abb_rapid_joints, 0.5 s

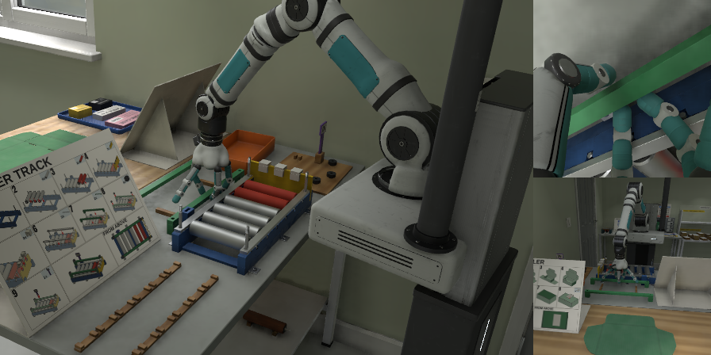R joints 4 47 95 1 38 165, 626 -40 42, 0 1 -100, -98 -17 0, 28, tips 0 -22 146, 113 -36 129, 13 18 146, -13 18 146, -113 -37 129. Torso joints 692. Base. Camera -289 1046 756, 51 -75 -42, -81 -58 7
MoveAbsJ [4.3,47.4,94.6,0.6,37.9,165.2], vmax, fine, tool0;
g_MoveTo 28.5;
Set_thumb [0.0,-22.3,146.3];
Set_index [113.2,-36.4,128.9];
Set_middle [12.9,18.1,146.5];
Set_ring [-12.9,18.0,146.2];
Set_little [-112.6,-36.6,129.3];
Set_torso [691.8];
Set_base [0.0,0.0,0.0];

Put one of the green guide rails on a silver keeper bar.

g_MoveTo 13.8;
Set_thumb [0.0,-14.9,146.3];
Set_index [113.3,-36.3,129.1];
Set_middle [8.0,10.5,146.9];
Set_ring [-8.5,11.8,146.4];
Set_little [-112.5,-36.5,129.4];
